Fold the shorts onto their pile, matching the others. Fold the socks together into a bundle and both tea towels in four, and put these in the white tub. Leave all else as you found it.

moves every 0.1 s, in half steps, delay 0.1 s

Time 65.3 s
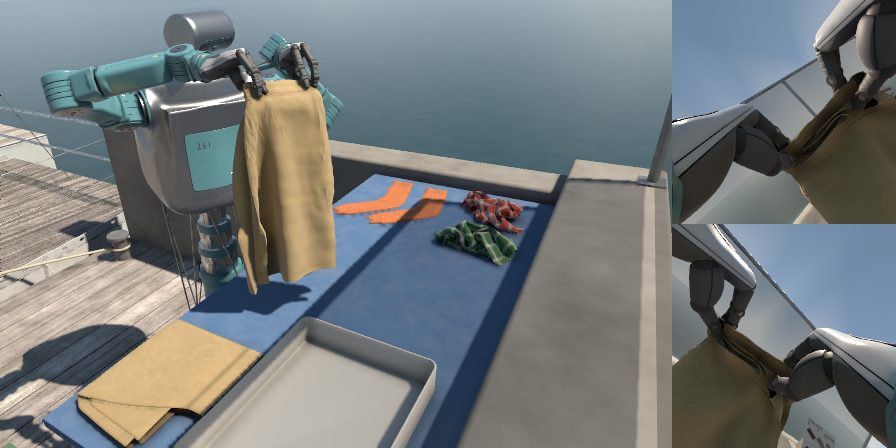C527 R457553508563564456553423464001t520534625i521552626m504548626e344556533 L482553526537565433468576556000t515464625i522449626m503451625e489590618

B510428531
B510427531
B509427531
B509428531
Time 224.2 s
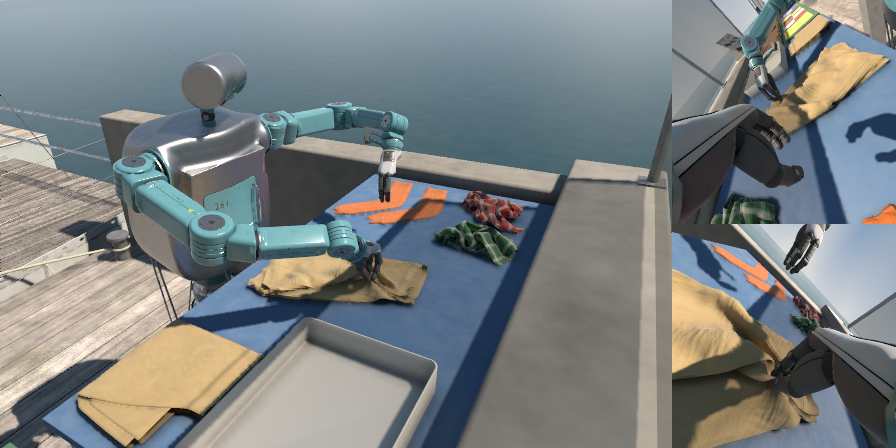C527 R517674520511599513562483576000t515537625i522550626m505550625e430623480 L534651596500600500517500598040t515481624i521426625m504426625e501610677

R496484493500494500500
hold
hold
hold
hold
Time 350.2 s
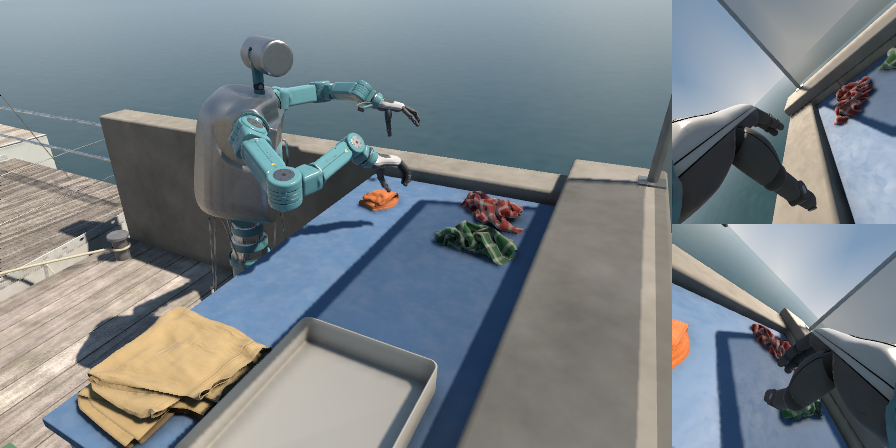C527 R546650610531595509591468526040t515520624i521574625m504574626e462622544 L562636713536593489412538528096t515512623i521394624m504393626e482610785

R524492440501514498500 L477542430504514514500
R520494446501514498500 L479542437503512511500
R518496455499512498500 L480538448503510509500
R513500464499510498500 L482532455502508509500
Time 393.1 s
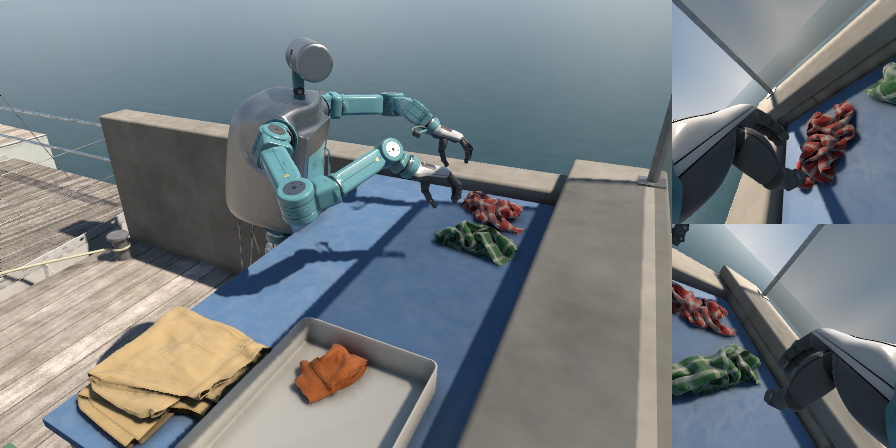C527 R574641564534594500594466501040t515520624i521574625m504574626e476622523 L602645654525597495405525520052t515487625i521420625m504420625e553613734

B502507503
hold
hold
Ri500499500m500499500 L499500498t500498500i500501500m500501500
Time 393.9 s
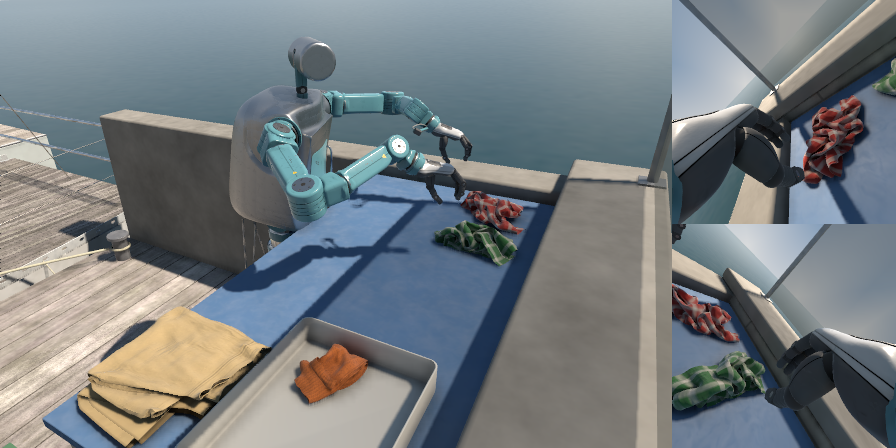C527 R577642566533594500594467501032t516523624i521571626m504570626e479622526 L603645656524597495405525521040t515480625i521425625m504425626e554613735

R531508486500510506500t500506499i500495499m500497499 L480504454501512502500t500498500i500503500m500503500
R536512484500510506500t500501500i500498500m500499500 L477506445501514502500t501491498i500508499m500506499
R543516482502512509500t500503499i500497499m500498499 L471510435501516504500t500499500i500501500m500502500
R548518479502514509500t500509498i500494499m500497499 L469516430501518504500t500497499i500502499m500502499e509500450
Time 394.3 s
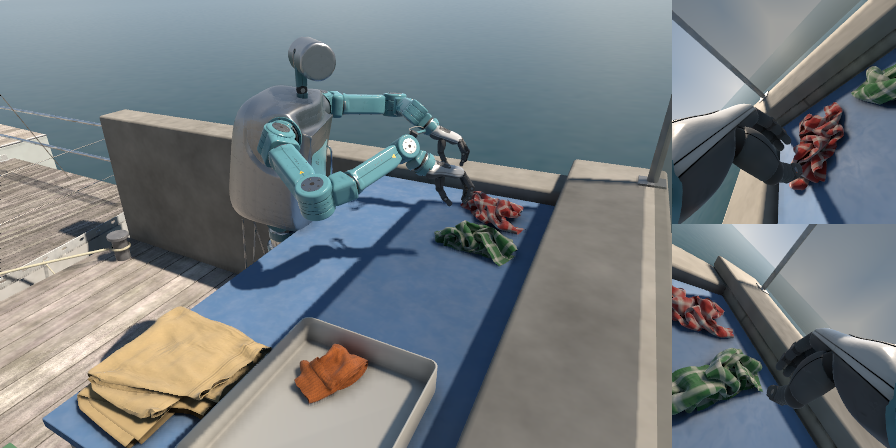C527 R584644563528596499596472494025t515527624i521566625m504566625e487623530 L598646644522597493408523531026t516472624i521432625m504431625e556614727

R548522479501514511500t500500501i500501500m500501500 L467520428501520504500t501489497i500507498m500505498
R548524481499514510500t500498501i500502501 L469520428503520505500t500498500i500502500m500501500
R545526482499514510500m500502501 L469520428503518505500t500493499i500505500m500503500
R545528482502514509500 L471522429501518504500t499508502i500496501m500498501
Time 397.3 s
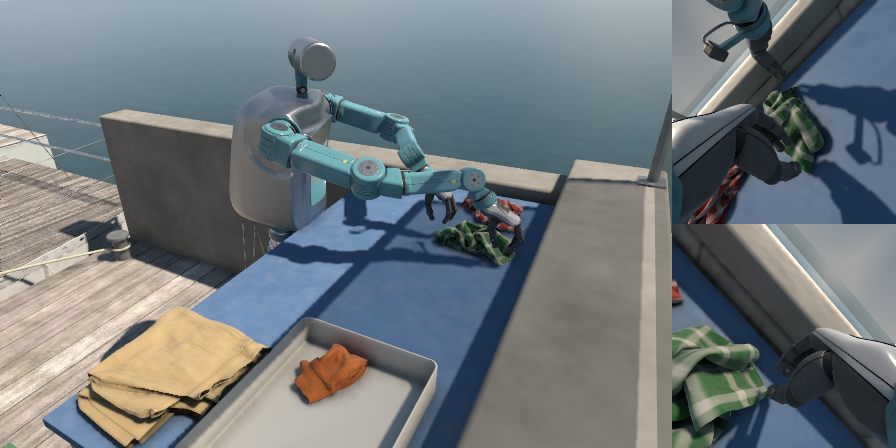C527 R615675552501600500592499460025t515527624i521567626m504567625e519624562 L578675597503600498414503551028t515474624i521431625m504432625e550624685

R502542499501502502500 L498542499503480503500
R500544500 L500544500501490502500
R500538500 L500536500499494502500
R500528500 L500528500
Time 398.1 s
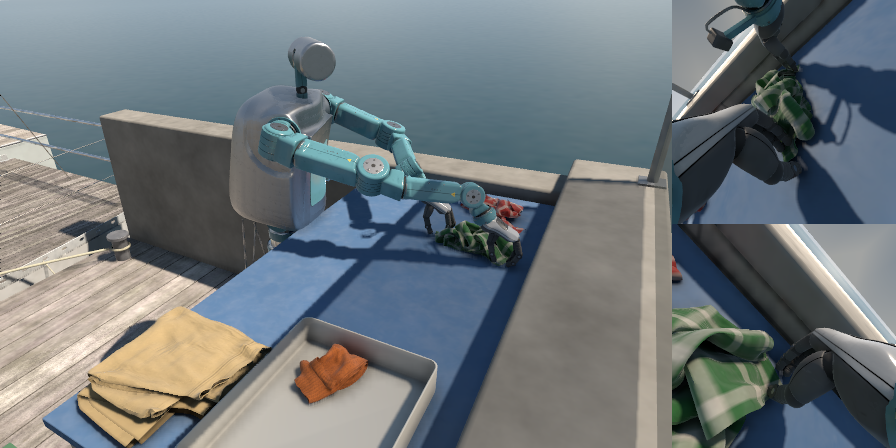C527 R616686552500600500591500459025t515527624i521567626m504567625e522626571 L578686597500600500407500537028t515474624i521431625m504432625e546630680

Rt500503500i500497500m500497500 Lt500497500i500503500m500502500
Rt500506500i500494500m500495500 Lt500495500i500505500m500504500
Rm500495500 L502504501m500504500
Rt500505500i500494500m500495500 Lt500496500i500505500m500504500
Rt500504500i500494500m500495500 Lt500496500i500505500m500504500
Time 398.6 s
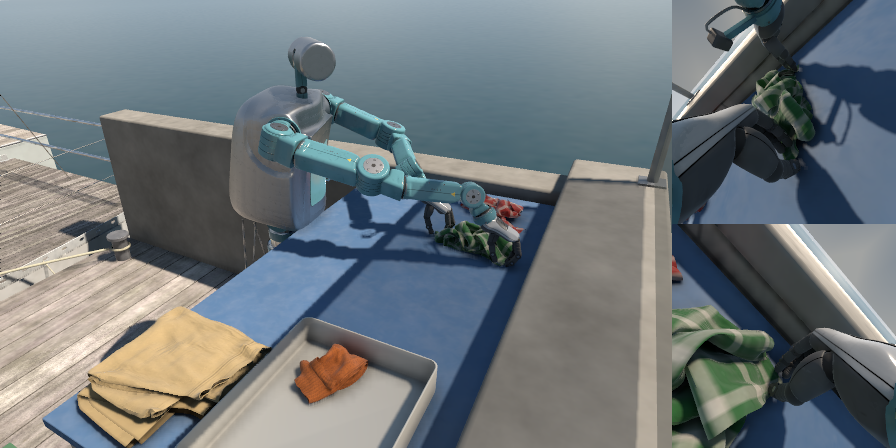C527 R616686552500600500591500459015t515531624i521561626m504562625e523626571 L578686597501600500407501537019t515470624i521435625m504436625e546630680

Rt500504500i500494500m500495500 Li500505500m500504500
Rt500505500i500494500m500494500 Lt500496500i500505500m500504500
Rt500505500i500493500m500494500 Lt500496500i500505500m500504500
Rt500505500i500493499m500494500 Lt500496500i500506500m500504500
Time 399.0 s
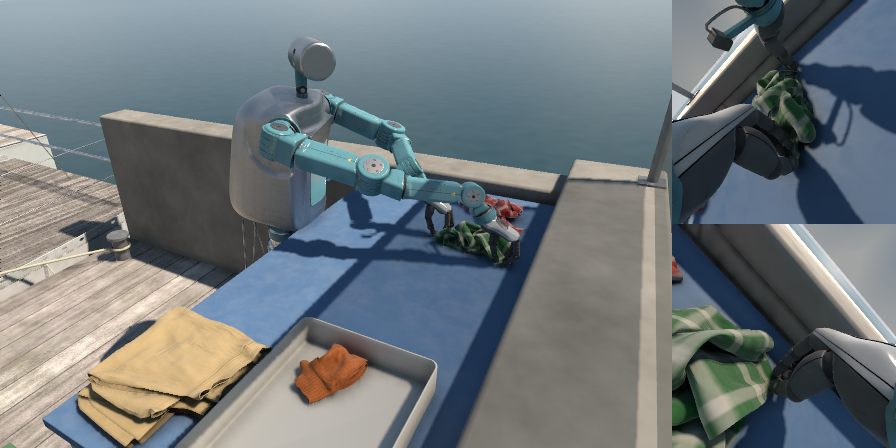C527 R616686552500600500591500459005t515536625i521555626m504556626e523626571 L578686597501600500407501537010t515466624i521441626m504440625e546630680

Rt500505500i500493499m500494500 Lt500496500i500506500m500504500
Rt500506500m500494500 Lt500496500i500506500m500505500
Rt500507499m500495499 Lt500495500i500507499m500505500
Rt500507499 Lt500495500i500507498m500505500
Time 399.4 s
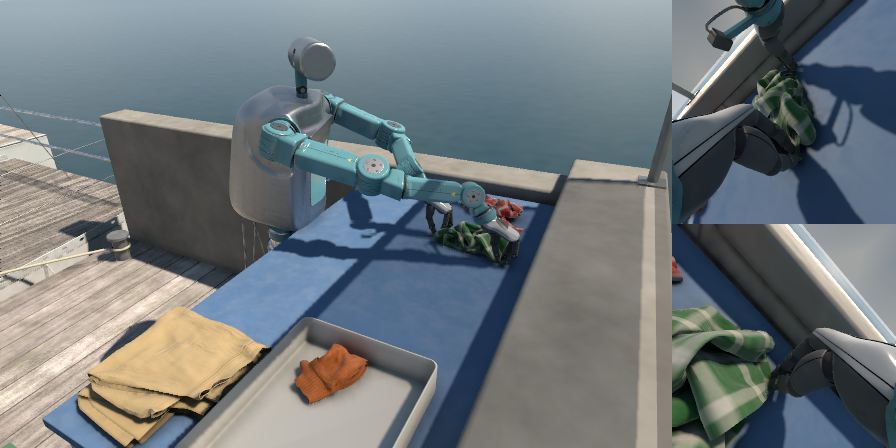C527 R616685552500600500591500459000t515539625i522548625m504550626e523626571 L578685597501600499407501537002t515462625i521446626m504445625e546630680

Rt500507499 Lt500495500i500506498m500505500
Rt502516494i498490496m501494497 Lt500493500m500505500
Rt504529486i497482491m501490494 Lm500505500
Rt506537479i496475486m501487492 Lt501491497i499503499m500503499
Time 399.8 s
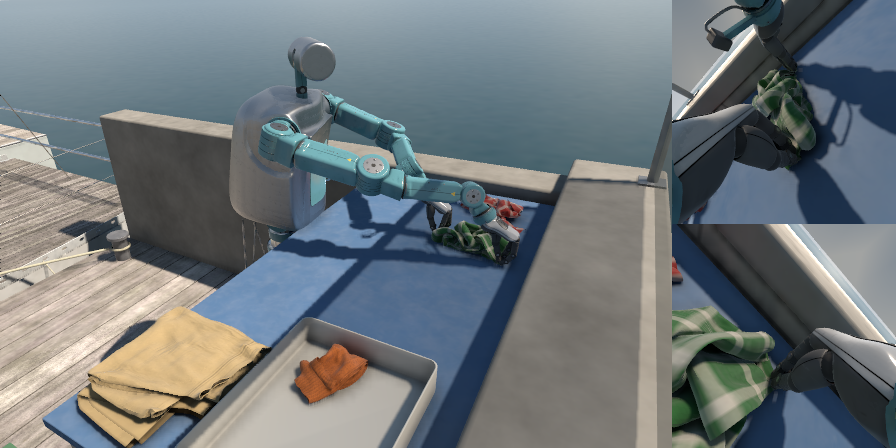C527 R616685552500600500591500459000t514542625i521548625m504547625e523626571 L578685597500600500407500537000t515460626i522451625m504450626e546630680

Lt502475491i498515494m501509496
Lt504463482i496523489m501513493
Rt506532482 Lt506460479i498526486m501514492
hold
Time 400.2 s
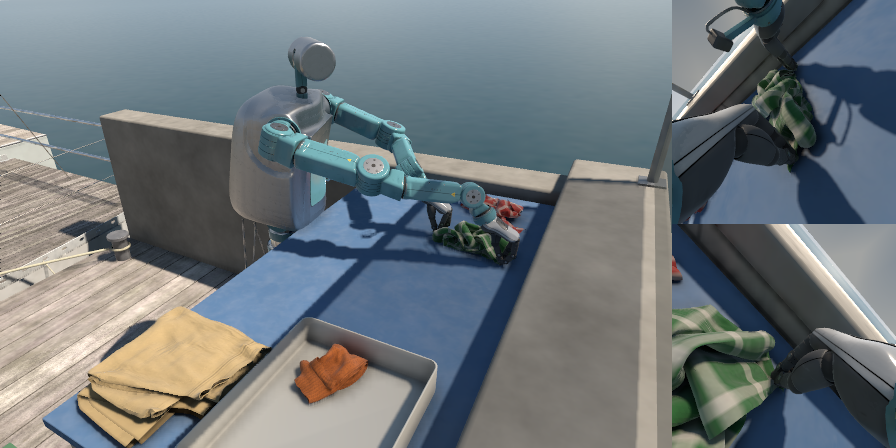C527 R616686552500600500591500459000t514546623i522548625m505546625e523626571 L578685597500600500407500537000t512458625i518451625m505452626e546630680

R498502499
R498502501 L500504500
L502504501t507462480
R498502501 L502504499
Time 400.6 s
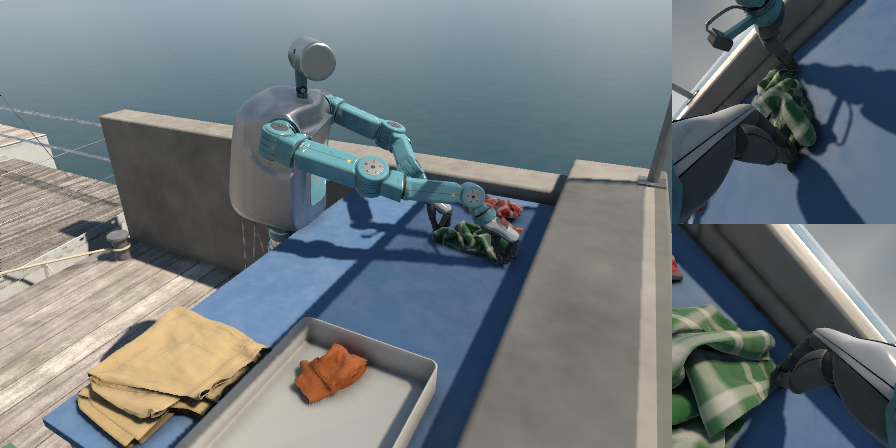C527 R615686552500600500591500459000t514546623i522548625m505546625e522626569 L578686597500600500407500537000t513455625i521453625m504453625e546630680

hold
R498502499
L502504501
L502504499
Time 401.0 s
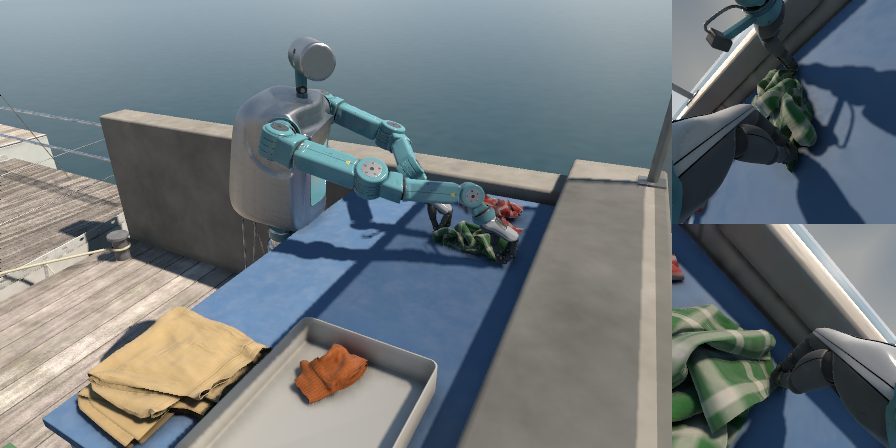C527 R615686552500600500591500459000t514546623i522548625m505546625e521627568 L578686597500600500407500537000t513455625i521453625m504453625e546630679

R498502501
L502502499
hold
R498502499 L504504499
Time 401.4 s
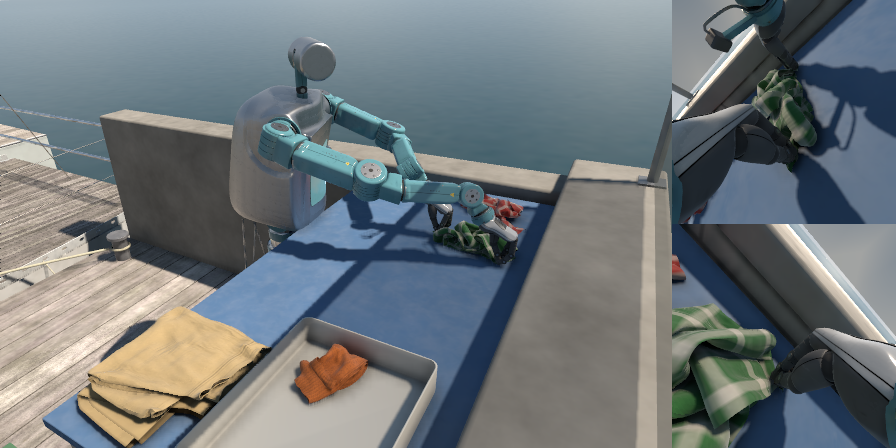C527 R615686552500600500591500459000t514546623i522548625m505546625e520628567 L579686597500600500407500537000t513455625i521453625m504453625e546630679

R498500501
hold
hold
L502502501
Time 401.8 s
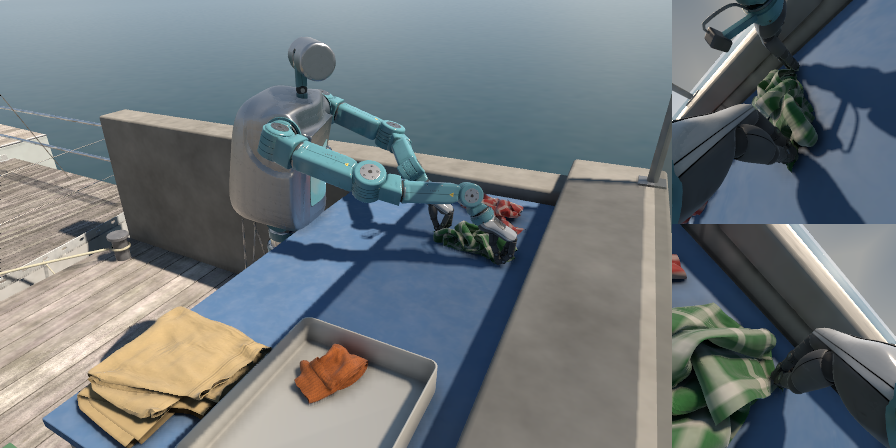C527 R614686552500600500591500459000t514546623i522548625m505546625e520628566 L579686597500600500407500537000t513455625i521453625m504453625e546630679

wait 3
R500492500 L500492500
R499482502499500498500 L500482500
R498476499 L500476500
R496476499499500498500e488492476 L500476500
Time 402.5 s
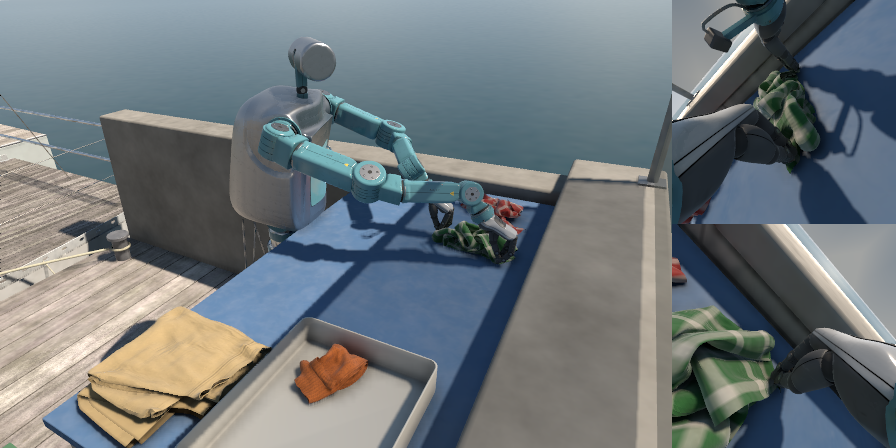C527 R614684552501600500591499459000t514546623i522548625m505546625e519628564 L579684597500600500407500537000t513455625i521452625m504453626e547629679

R498474501499500498500 L500476500
R498478501499500498500 L501478498
R498488499 L500486500t502502500i500497501m500497500
Rt501497501i499503501m499504501 L500494500
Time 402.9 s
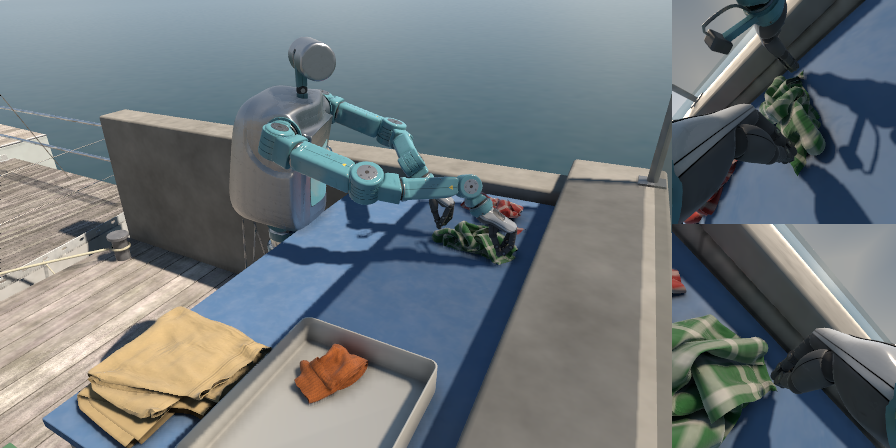C527 R614678552503600499591497459000t514546623i522548625m505546625e517627559 L579678597500600500407500537000t513455625i521452625m504453626e547626679

R500500500
Lt501500499m500499500
Rt501506498i500496498m500500499 Lt501497498i500502499m500500499
Ri500495498 Lt501495498i500503499m500501499
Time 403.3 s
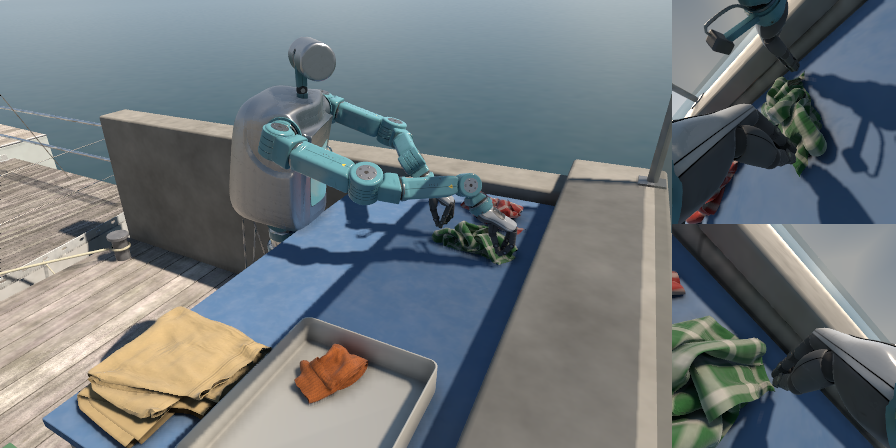C527 R614678552503600499591497459000t514543624i521551626m504549625e517627559 L579678597500600500407500537000t514458625i522449626m504450626e547626680

Rt501504498i500497498m500500499
Rt501501499i500499499m500501500 Lt501496499
Rt501502499 Lt501497499i499502499
hold
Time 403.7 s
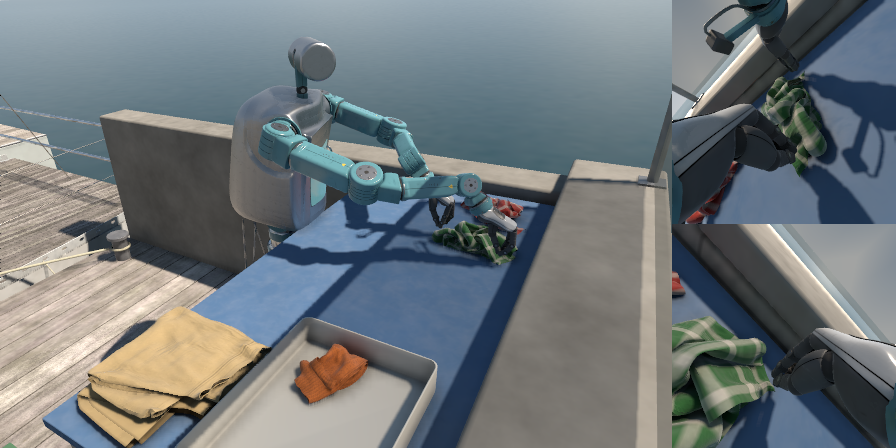C527 R614678552503600499591497459000t514544624i522551625m504550625e517627559 L579678597500600500407500537000t514457624i522449626m504450625e547626680

Ri500498500
Li500502499
Rm500499500 Lt501496499
hold
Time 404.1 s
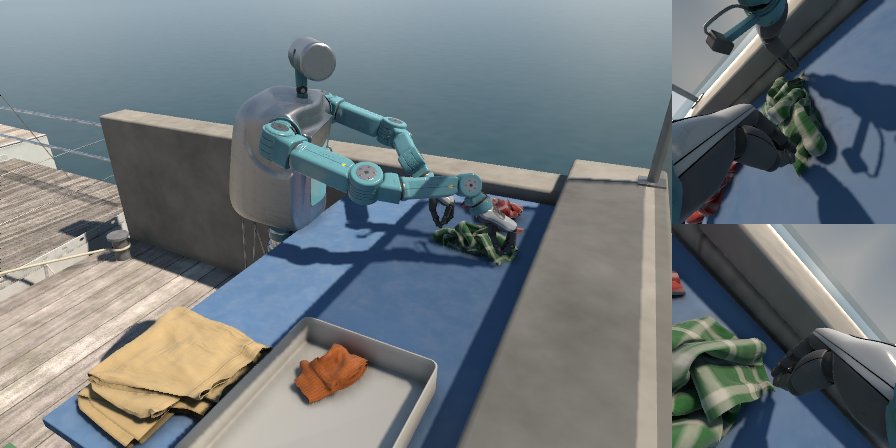C527 R614678552503600499591497459000t514544624i523552626m504550625e517627559 L579678597500600500407500537000t514458624i522449626m504450625e547626679

hold
R499500502500502500500t500498500i500501500m500503501 L502500499500502500500t501501499i500498500m500497500
R500500506500506500500t500489501i500510501m500510501 L504500499500504500500t500511500i501488501m500487501
R500500508500506500500t500482500i501515501m499520502 L507500498500504500500t500520500i501480501m500483501
R500498508500506500500t500483500i500516500m500516500 L507498498500504500500t500519500i500481500m500486500
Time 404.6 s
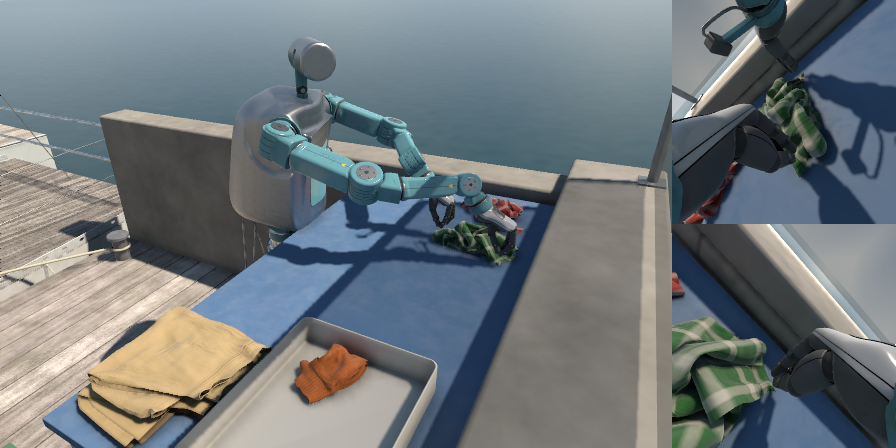C527 R614678553503600499591497458000t514541624i523554626m504553626e517627560 L580678597500600500408500539000t514459624i522446626m504446625e548626680

R500500508500506500500i499510499 L505498497500506500500i499489500m500489500e504492501
R500500508500506500500t500496500 L505498497499506498500i499496499e503492503
R500500508500506500500t501499500 L506500500499504498500
R500498508500508500500 L505500497500504500500t501500501i499501500
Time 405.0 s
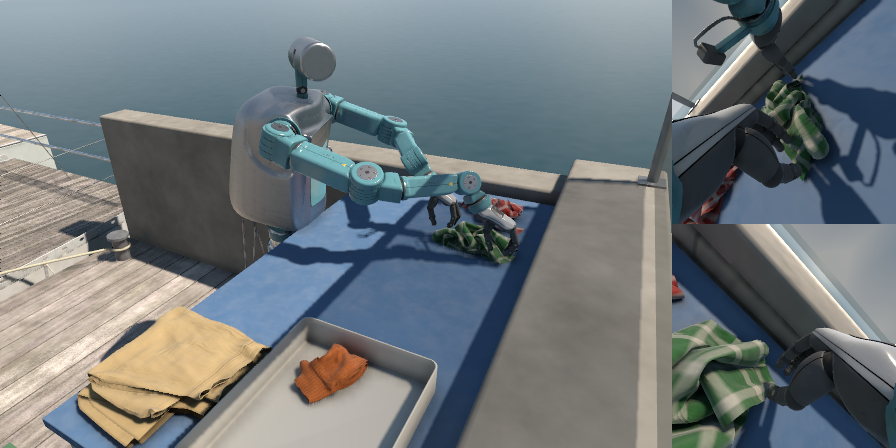C527 R614678555503600499589497454029t514525624i522569626m504569626e517627560 L581678596501600500409501542034t514478624i522428626m504430626e548625680

R500500508500508500500t501501501i499499500m501499500 L505500497500506500500
R500498506500506500500 L507498498
R500498506500506500500 L506500500498504499500
R500498508500506500500 L505500497499504498500
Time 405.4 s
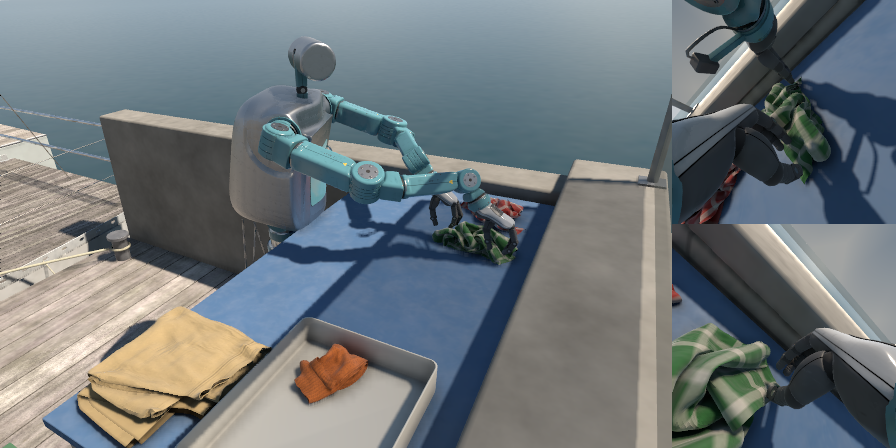C527 R613678556503600498586497449028t515525625i521568626m504568626e518627562 L582678596501600499411501545034t515478625i521429626m504429626e548625680

L502500499501504498500
hold
hold
hold
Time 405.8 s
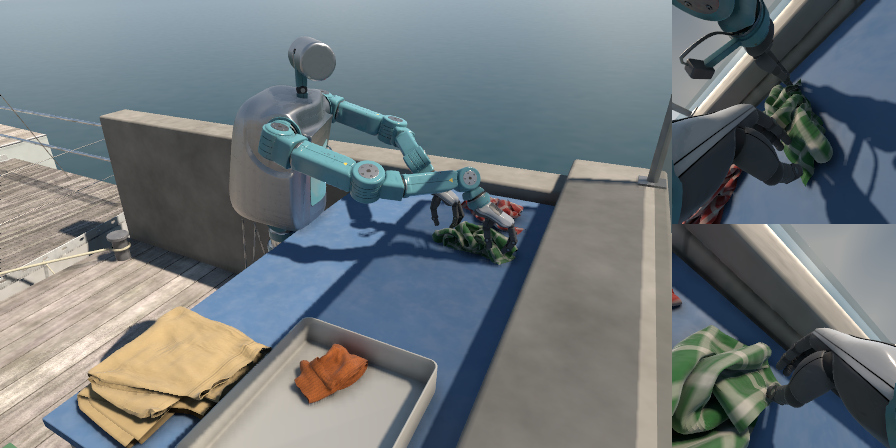C527 R613677557503600498585497447028t515525625i521568626m505568626e518627562 L583678596502600499412502547034t515478625i521429626m504429626e548625680

R500506500 L500506500
R500514500500502500500 L500512500500502500500
R500522500 L500520500
R500524500500502500500 L502526501500502500500
R500526500500504500500 L500528500500504500500
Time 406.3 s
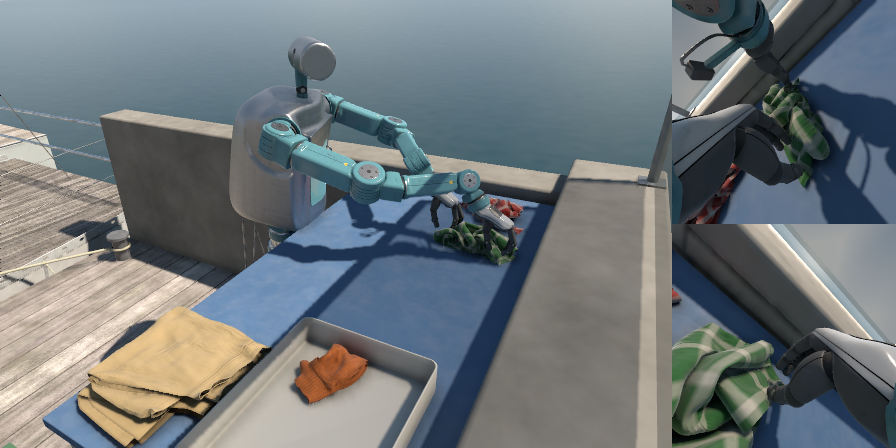C527 R613680557503600498584497446028t515525625i521568626m505568626e518628563 L583680596502600499412502548034t515478625i521429626m504429626e548626680

R500526500 L500526500
R500522500500502500500 L500522500500502500500
R500516500500502500500 L500516500
R500512500
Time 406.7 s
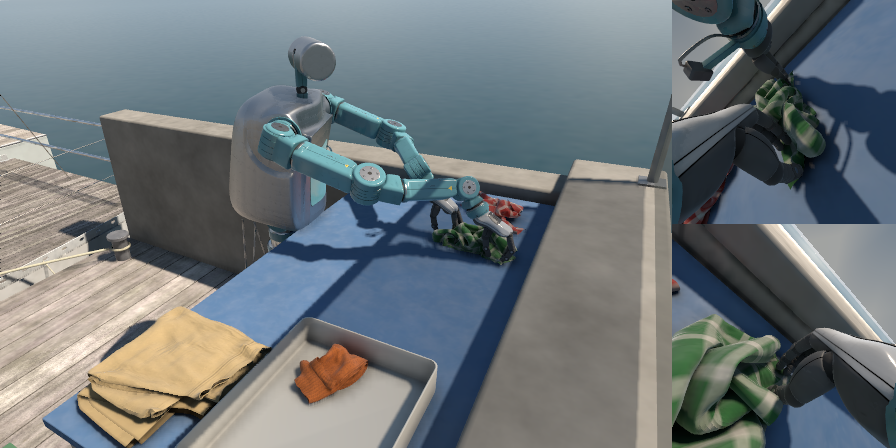C527 R613685557503600498583497444028t515526625i521568626m505568626e519630566 L583685596502600499413502550034t515478625i521429626m504429626e547629680

L500508500
Rt501499500 Li500499500
Lt501501500i500499499
Rt501503500i500496500m500497500 Lt501497500i500505500m500504500
Rt501505500i500494500m500494500 Lt501495500i500506500m500506500
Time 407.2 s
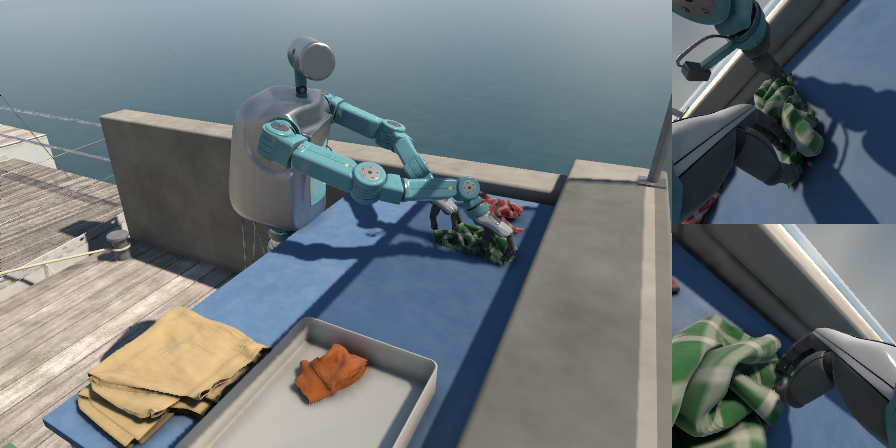C527 R613685557503600499583497444027t514526624i521568626m505568626e519630566 L583686596502600499413502550033t514477625i521429626m504429626e547629680

Ri500494500
Rt501506500i500494500m500494500 Lt501494500i500506500m500506500
Rt501505500i500494500m500494500 Lt501494500i500506500m500506500
Rt501505500i500494500m500494500 L502508501500500500500t501494500i500506500m500506500
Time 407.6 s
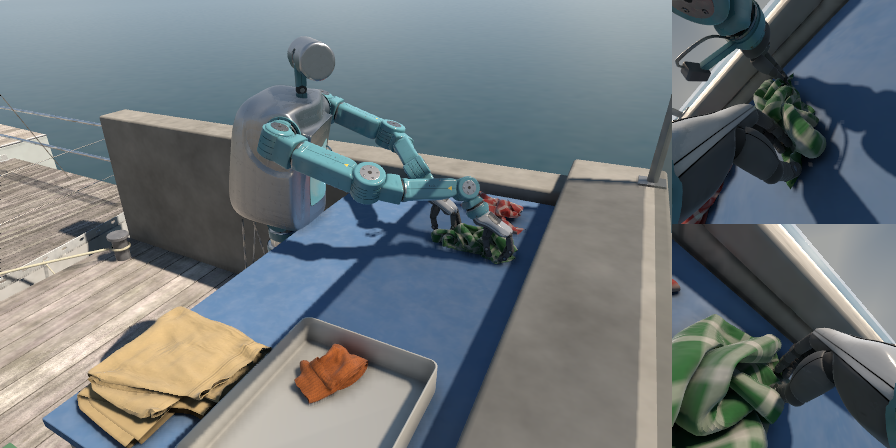C527 R613685558503600499583497444016t514530625i521561626m505561626e519630566 L583685596502600499413502550023t515474625i521436626m504436626e547629680

Rt501506500i500493500m500494500 Lt500494500i500507500m500506500
Rt501506500i500493500m500494500 Lt500494500i500507500m500506500
Rt500507499i500493499m500494499 Lt500493499i500507499m500506499
Rt500507499i500492498m500494499 Lt501493499i500508499m500506499
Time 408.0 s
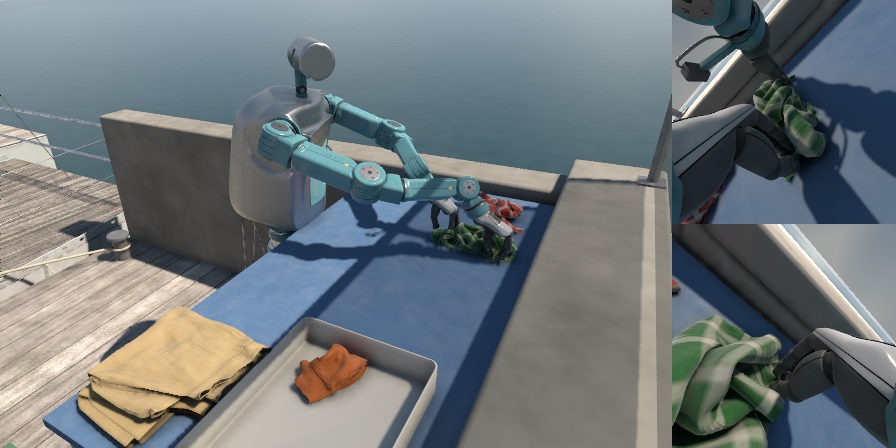C527 R613685558503600499583497444005t515534625i521553626m505554626e519630566 L582685595502600499414502550010t515469625i521444626m504443626e547629680

Rt500502499m500494499 Lt501493499i500507499m500506499
Rt500503499i500497499m500496499 Li500506499m500505500
Rt502516495i499490496m500495497 Lt501498499i500503499m500505500
Rt503530488i498482492m500492495 Lt501496499m500503500
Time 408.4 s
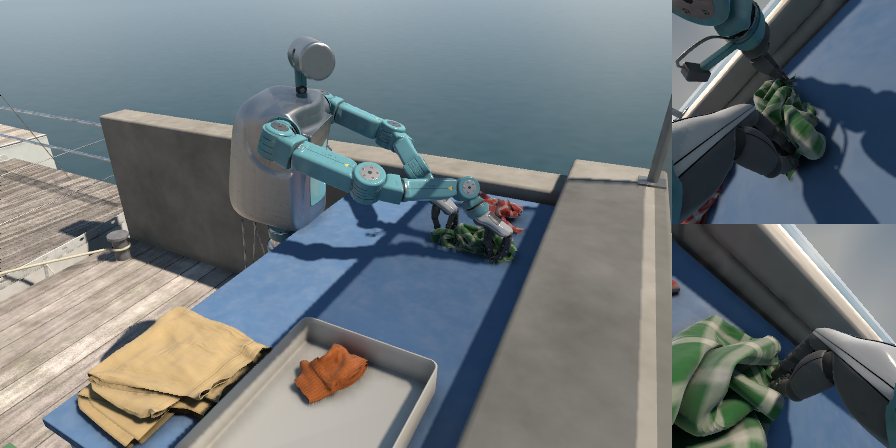C527 R614685558503600499583497444001t515534625i521549625m504550626e519630566 L583685595502600499414502550001t515466625i521450626m504449625e547629680

Rt505539481i497477487m501489493 Lt502484495i499509496m501503498
Lt503471489i498518492m501507495
Ri497476487 Lt505463481i497524487m501510493
hold
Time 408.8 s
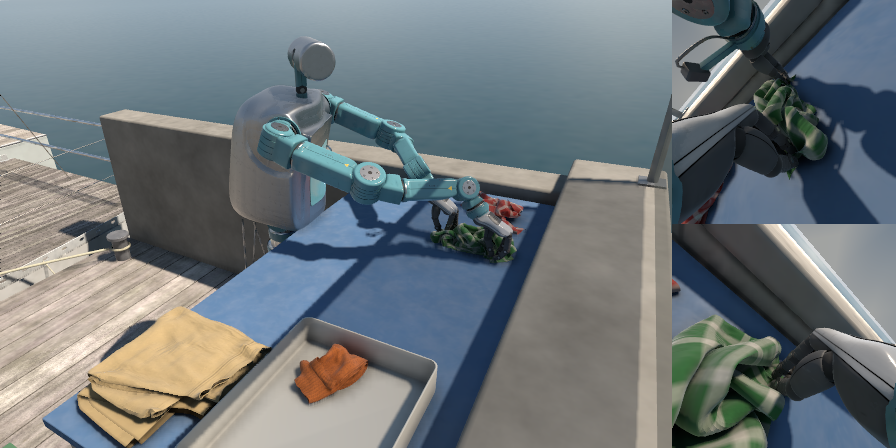C527 R614685558503600499583497444000t515536624i521550625m502548624e519630566 L583686595502600499414502550000t515464625i521450625m504450625e547629680

Rt505537481 Lt505464482m501511494
hold
L502506501t505464482i497525487
hold
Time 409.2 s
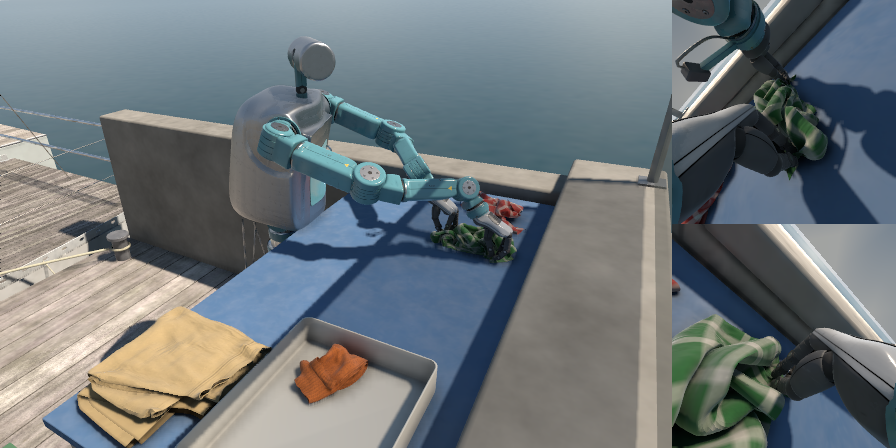C527 R614685558503600499583497444000t515536624i522550625m502548624e519630566 L583686595502600499414503550000t515463624i521450625m504451625e547629680

hold
R499506498m503490494 L502502501t505463481m501512493
R499500498 L502496501500500500500
R499492498499500498500 L501488502
R498482499m502489494 L499480502t505462481i497525486m502510494
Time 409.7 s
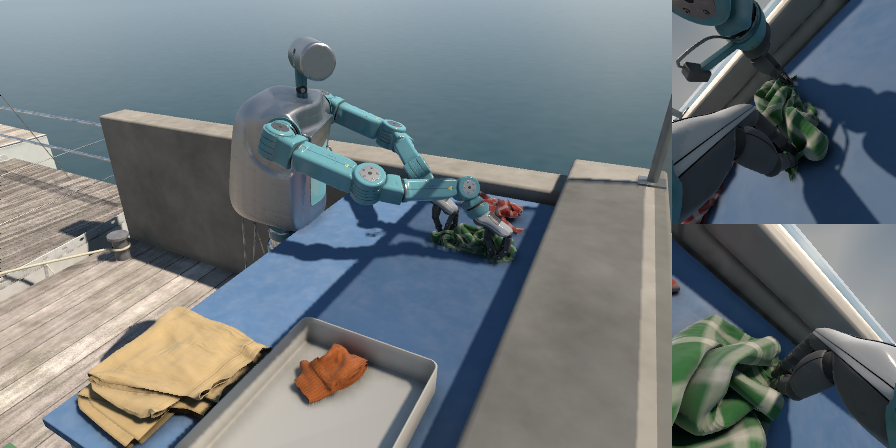C527 R613684557503600498583496444000t515536624i522550625m504549624e519630565 L583685596502600499414502550000t515464624i521451625m502453624e547629681

R498474499499498498500 L500472500499500498500
R500466500497498497500 L500468500
R498462499497498495500t505538481 L499462502499500498500e510478509
R496458501497496495500 L497458503497502495500e513476512
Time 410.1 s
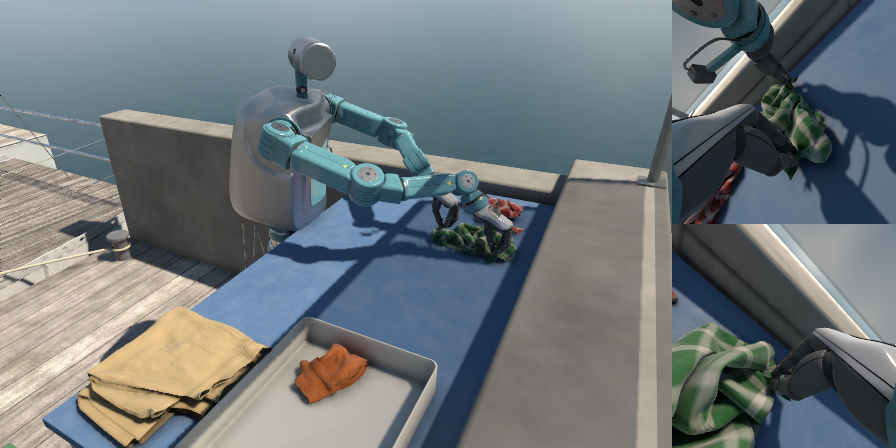C527 R613678557506600497583493445000t515537624i522550626m503548624e517629561 L583678596504600498414504550000t515463624i521450625m506452625e549626682

R492456498496494493500 L498456506495504494500e513478519
R490456497494494492500i496474486 L498458508495506494500
R487458494494494492500 L497458510496506493500
R483460493496494493500e480488463 L497460511496506493500
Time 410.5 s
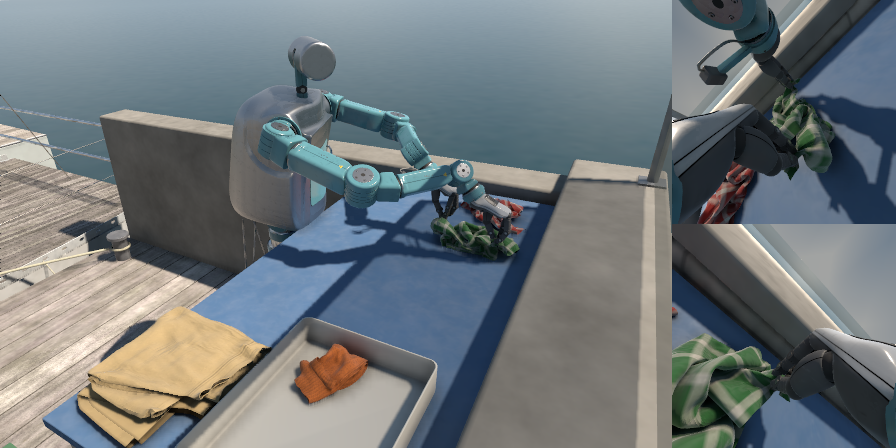C527 R611668557512599493585486449000t515537625i522550626m503548625e513627554 L582668597509599494416510553000t515463624i521450625m506452625e552622687

R483464493496496493500 L497464511495506494500
R485468493497496495500 L497468510497504495500
R485476493497496495500 L497474510499504496500
R487480494497496495500 L498478508499504498500
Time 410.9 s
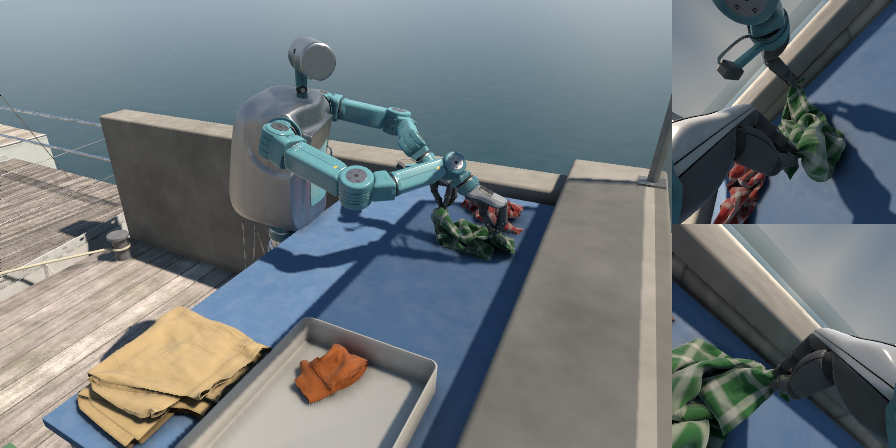C527 R608661555517598491586481452000t515537625i522550626m503548625e509625548 L582661599513599492418515556000t515463624i521450626m506452625e553619691

R491486495 L498484506499502498500
R495490496 L498490506499502498500
R496494499500498500500 L499496502
L500498500
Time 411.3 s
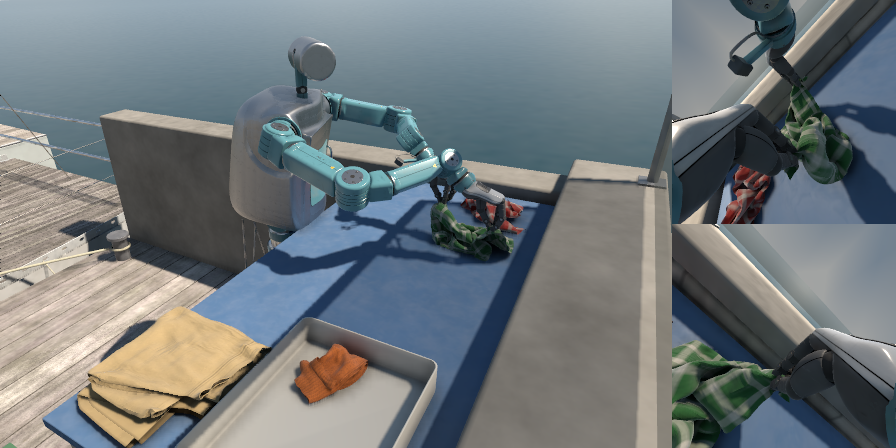C527 R607659554518598490586479454000t515537625i522550626m503548625e508625546 L582659600514599491420517557000t515463624i521450626m506452625e554618693

hold
hold
R498496499 L500496500
R492490498499500498500 L502490501498498499500
R487482494499498498500 L501482502499498498500
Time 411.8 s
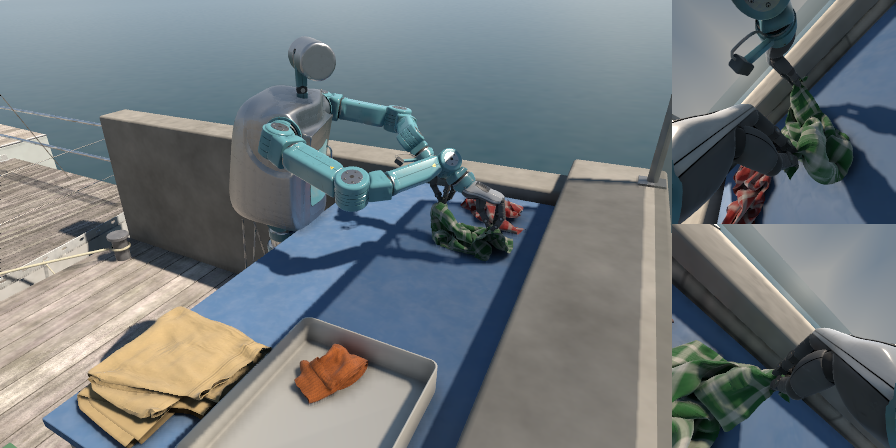C527 R606658554519598490586479454000t515537625i522550626m503548625e507625545 L582658600514599491419517557000t515463624i521450626m506452625e554618693

R484478491499498498500 L501478502499498496500
R480470490499498498500 L503472503499496496500
R476466489499496496500 L505466504499496496500e504476501
R472458488499494496500 L503458503498496493500
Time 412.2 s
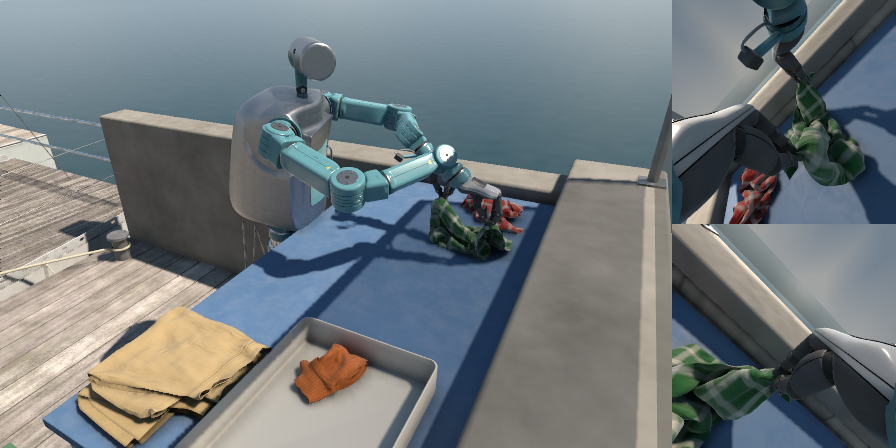C527 R603653552521597490587477456000t515537625i522550626m503548625e503623540 L582653601517598490419520555000t515463624i521450626m506452625e555615693

R469454484499496496500 L503454503498494493500
R467450484499496496500 L503450503498494493500
R467452484497494495500e467478471 L503450503500496494500
R467450486497494495500 L503450503500496492500
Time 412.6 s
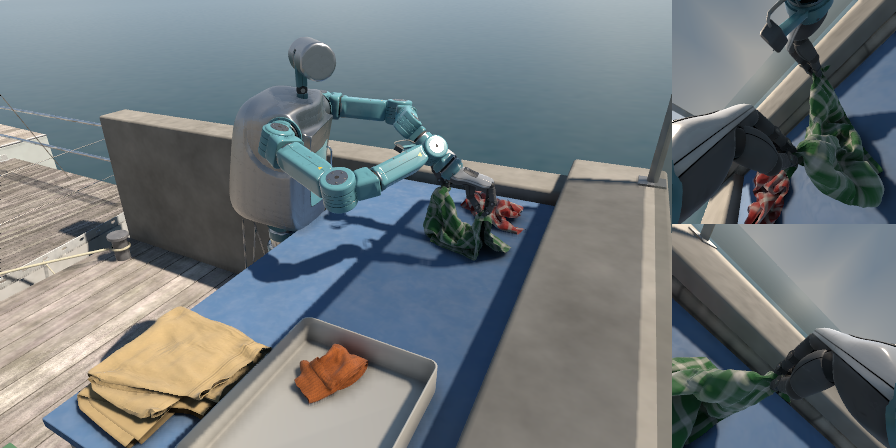C527 R597644549525596490587473459000t515537625i522550626m503548624e498621536 L583644601522597489418524552000t515463624i521450626m506452625e555611693

R469450486499494496500 L503450503498494491500
R469450486499496496500 L503452503498494493500
R469452486497496495500 L503450503498494493500
R469450486498494493500 L501450502498496493500e498468499
